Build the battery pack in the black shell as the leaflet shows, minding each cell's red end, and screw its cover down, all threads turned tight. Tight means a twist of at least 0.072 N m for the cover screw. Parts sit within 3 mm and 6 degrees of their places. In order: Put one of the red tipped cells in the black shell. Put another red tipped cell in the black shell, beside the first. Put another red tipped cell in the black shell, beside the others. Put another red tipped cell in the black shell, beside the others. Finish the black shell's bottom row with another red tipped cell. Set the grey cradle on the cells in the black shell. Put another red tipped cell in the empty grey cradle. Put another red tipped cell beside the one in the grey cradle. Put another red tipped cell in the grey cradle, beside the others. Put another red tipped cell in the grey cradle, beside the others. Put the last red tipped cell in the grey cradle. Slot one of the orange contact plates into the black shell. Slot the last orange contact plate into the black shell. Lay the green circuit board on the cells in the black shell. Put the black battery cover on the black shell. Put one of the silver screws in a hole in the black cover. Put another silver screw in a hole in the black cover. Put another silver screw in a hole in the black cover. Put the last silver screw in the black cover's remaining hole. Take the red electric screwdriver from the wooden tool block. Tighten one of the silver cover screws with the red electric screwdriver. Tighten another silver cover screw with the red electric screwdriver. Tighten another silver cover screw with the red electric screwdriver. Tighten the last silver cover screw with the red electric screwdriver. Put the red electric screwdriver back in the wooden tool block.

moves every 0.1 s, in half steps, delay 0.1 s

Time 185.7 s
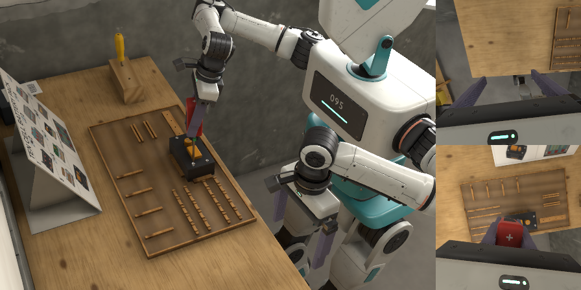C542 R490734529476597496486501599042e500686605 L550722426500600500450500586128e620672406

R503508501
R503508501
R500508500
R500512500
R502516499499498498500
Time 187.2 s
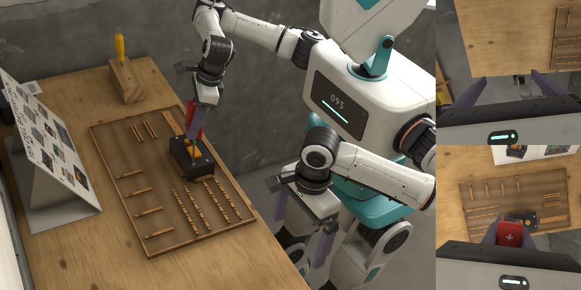C542 R490737529476597496485500599042e500687605 L550722426500600500450500586128e620672406

R500520500
hold
hold
R500520500
hold
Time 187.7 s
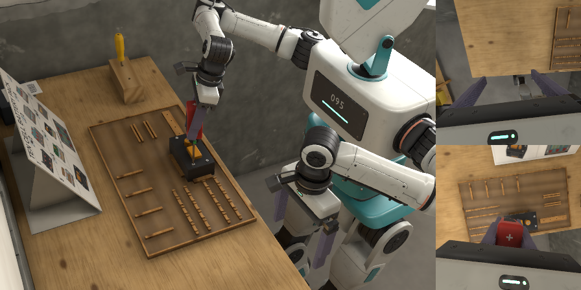C542 R490737529476597496485500599042e500687605 L550722426500600500450500586128e620672406

R500520500
hold
R500520500
hold
R500520500
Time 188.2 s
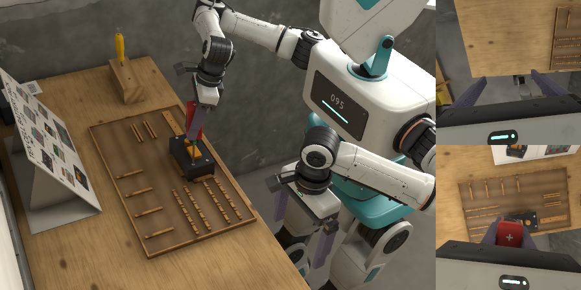C542 R490737529476597496485500599042e500687605 L550722426500600500450500586128e620672406

hold
R500520500
hold
hold
hold
